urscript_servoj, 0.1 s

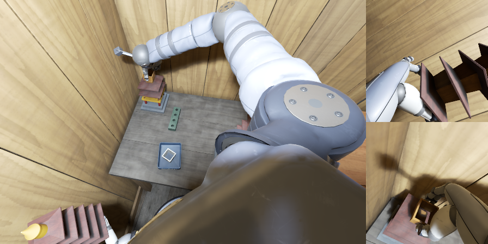R joints 83 43 -113 77 -133 61 -65, 652 -359 230, 12 8 -99, 57 -82 0, 43, tips 15 16 124, 23 74 125, 6 74 125, -10 43 56, -22 41 51. L joints -27 10 -48 95 73 98 29, 282 169 224, 98 13 16, 12 -99 7, 96, tips 13 6 124, 21 -78 125, 5 -153 102, -17 -145 97, -38 -123 85. Torso joints 828. Base. Head -44 59. Camera 99 -48 804, 37 -36 -86, -70 -71 0
servoj([1.4402, 0.7505, -1.9716, 1.3423, -2.3153, 1.0690, -1.1396]) # right
rq_move(141) # right
set_thumb([0.015, 0.016, 0.124]) # right
set_index([0.023, 0.074, 0.125]) # right
set_middle([0.006, 0.074, 0.125]) # right
set_ring([-0.010, 0.043, 0.056]) # right
set_little([-0.022, 0.041, 0.051]) # right
servoj([-0.4677, 0.1706, -0.8300, 1.6541, 1.2822, 1.7055, 0.4988]) # left
rq_move(0) # left
set_thumb([0.013, 0.006, 0.124]) # left
set_index([0.021, -0.078, 0.125]) # left
set_middle([0.005, -0.153, 0.102]) # left
set_ring([-0.017, -0.145, 0.097]) # left
set_little([-0.038, -0.123, 0.085]) # left
set_torso([0.828])
set_base([0.000, 0.000, 0.0000])
set_head([-0.7746, 1.0325])

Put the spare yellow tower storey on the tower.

servoj([1.4283, 0.7406, -1.9713, 1.3207, -2.3175, 1.0567, -1.1391]) # right
rq_move(181) # right
set_thumb([0.016, 0.029, 0.123]) # right
set_index([0.023, 0.068, 0.124]) # right
set_middle([0.006, 0.068, 0.123]) # right
set_little([-0.021, 0.041, 0.051]) # right
servoj([-0.4679, 0.1703, -0.8301, 1.6557, 1.2821, 1.7049, 0.4972]) # left
rq_move(1) # left
set_thumb([0.015, 0.006, 0.124]) # left
set_index([0.021, -0.078, 0.126]) # left
set_base([0.000, 0.000, 0.0005])
